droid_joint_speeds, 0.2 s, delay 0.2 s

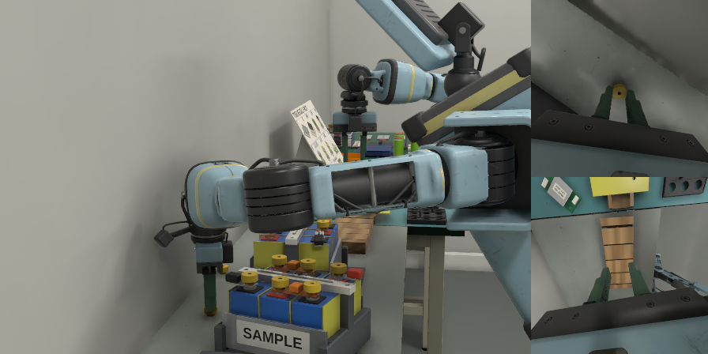R joints 152 72 -106 109 -77 98 108, 455 -398 201, 0 1 -100, -95 -32 0, 32. L joints 119 44 -97 92 87 -81 77, 559 249 27, 0 0 -100, 47 -88 0, 24. Torso joints 330. Base. Camera -34 1432 511, 37 -91 -18, -93 -37 -2

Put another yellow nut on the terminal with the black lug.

[-0.01, 0.00, -0.01, 0.00, -0.01, -0.02, 0.00, 0.71, 0.14, -0.01, -0.06, 0.17, 0.08, -0.04, 0.30, 1.00, 0.007, 0.000, 0.000, 0.00]
